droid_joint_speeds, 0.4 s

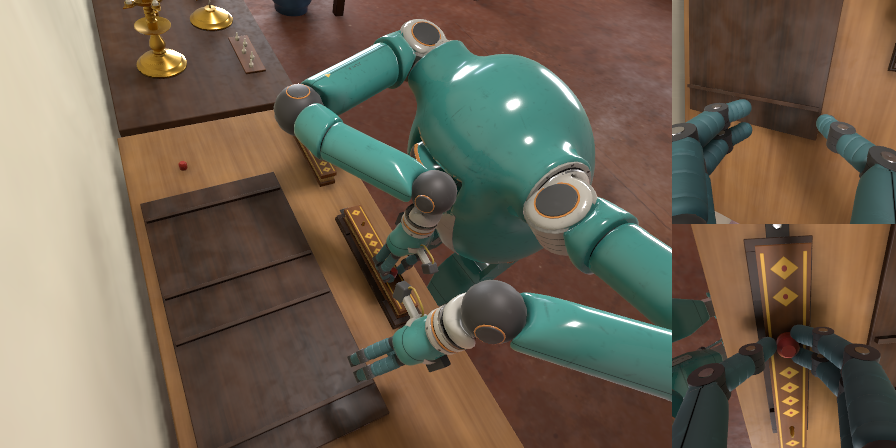R joints 113 13 -72 109 -96 95 -59, 283 130 68, 6 1 -100, 100 -2 6, 12, tips 0 -15 146, 12 14 146, -12 14 146. L joints 75 113 -45 134 -78 57 -129, 428 295 149, 35 -22 -91, -94 -8 -34, 58, tips 0 38 145, 12 -37 146, -12 -37 146. Torso joints 399. Base. Camera 644 445 793, -33 -51 -80, -91 41 11

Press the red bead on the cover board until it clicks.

[0.05, 0.01, 0.06, 0.00, 0.07, 0.04, 0.01, 0.78, 0.000, -0.039, 0.005, 0.000, 0.031, 0.003, 0.000, 0.034, 0.004, 0.00, 0.00, 0.00, 0.00, 0.00, 0.00, 0.00, 0.53, 0.000, 0.000, 0.000, 0.000, 0.000, 0.000, 0.000, 0.000, 0.000, 0.000, 0.000, 0.000, 0.000]
